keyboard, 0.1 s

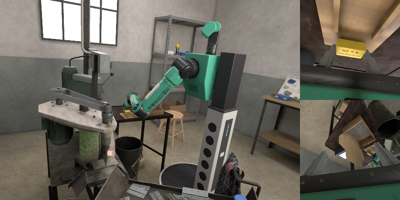R 280 347 1843, -42 91 -1, 1 -1 -100, 107. L -164 612 1700, -27 85 46, -85 1 -52, 59. Base. Camera 836, 3 27 96, 100 -9 0

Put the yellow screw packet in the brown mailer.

R> a17 f4 w3 q3 x22 L> d13 r12 w1 e1 x5
